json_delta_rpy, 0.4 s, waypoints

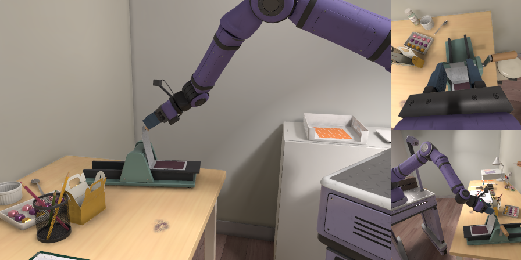R 963 332 216, 55 63 -54, 75 -67 -1, 44. Camera -1 901 472, 76 -60 -25, -62 -78 1

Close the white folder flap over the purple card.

{"arm": {"position": {"x": 19.0, "y": 21.5, "z": -6.4}, "rotation": {"roll": -0.4, "pitch": 0.2, "yaw": 0.4}, "grip": 0.43}}
